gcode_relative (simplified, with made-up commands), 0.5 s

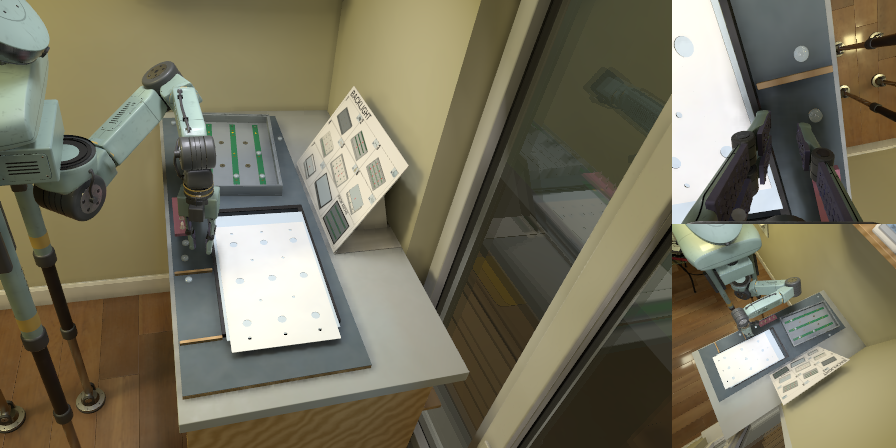R 492 -116 67, 0 0 -100, -96 28 0, 26. Base. Camera 396 -1060 913, 32 71 -63, 94 -31 13

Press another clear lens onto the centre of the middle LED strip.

G91 G1 X-35.0 Y-65.0 Z-12.3 A-0.1 B-0.1 C-1.6 S25.8
